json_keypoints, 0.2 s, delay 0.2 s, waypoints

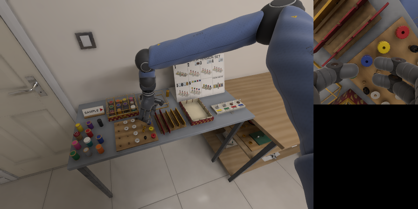R 642 83 74, 0 0 -100, -92 39 0, 23, tips 0 -23 159, 15 22 160, -15 22 160. Base. Head 4 43. Camera 140 3 660, 72 5 -69, 7 -100 0
{"arm": {"points": [641.4, 83.1, 194.5, 661.1, 74.8, 74.5, 622.0, 91.5, 74.4], "thumb": [0.0, -23.3, 158.7], "index": [15.2, 21.8, 160.3], "middle": [-15.2, 21.7, 160.0]}, "base": [0.0, 0.0, 0.000], "head": [0.073, 0.755]}

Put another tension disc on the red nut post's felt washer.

{"arm": {"points": [619.6, 137.0, 193.7, 639.7, 128.8, 73.8, 600.0, 145.7, 73.7], "thumb": [0.0, -23.2, 158.7], "index": [15.2, 22.0, 160.4], "middle": [-15.2, 21.8, 159.9]}, "head": [0.072, 0.754]}
